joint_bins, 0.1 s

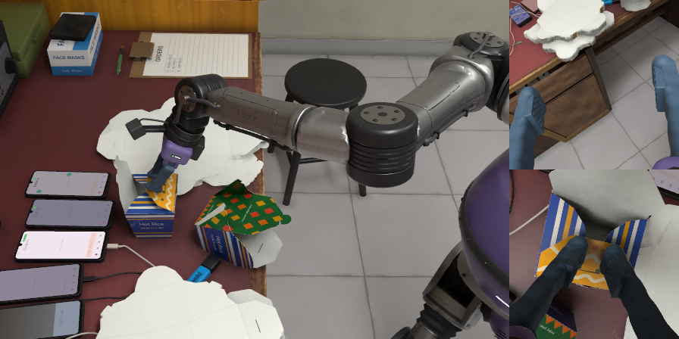R joints 97 -9 102 95 103 60 -48, 494 -604 909, 32 -30 -90, -69 -73 0, 15. L joints 44 38 -21 133 -97 77 1, 404 90 1075, 30 -83 -48, -94 -35 2, 100. Torso joints 179. Camera 955 88 1696, -53 -51 -68, -70 71 2

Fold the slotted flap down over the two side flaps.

128 130 132 126 128 124 128 38 128 128 128 128 128 128 128 255 128
